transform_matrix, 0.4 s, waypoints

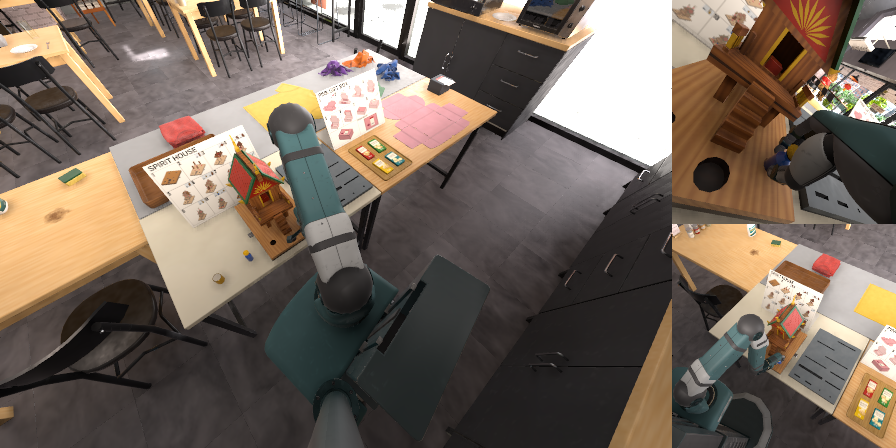R 436 -195 35, 19 -11 -97, 85 -48 22, 17, tips 16 31 124, 22 63 126, 4 63 125. Base. Head -51 58. Camera -16 119 864, 34 -41 -85, -77 -63 0
matrix: 0.491 0.849 0.194 0.436 0.871 -0.478 -0.111 -0.195 -0.002 0.223 -0.975 0.035; gripper: 0.017; thumb: 0.016 0.031 0.124; index: 0.022 0.063 0.126; middle: 0.004 0.063 0.125
base: 0.000 0.000 0.000
head: -0.886 1.012

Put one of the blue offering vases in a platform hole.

matrix: 0.493 0.869 0.036 0.440 0.870 -0.492 -0.021 -0.198 -0.001 0.042 -0.999 0.032; gripper: 0.002; thumb: 0.017 0.047 0.119; index: 0.021 0.052 0.122; middle: 0.004 0.057 0.123
head: -0.885 1.012
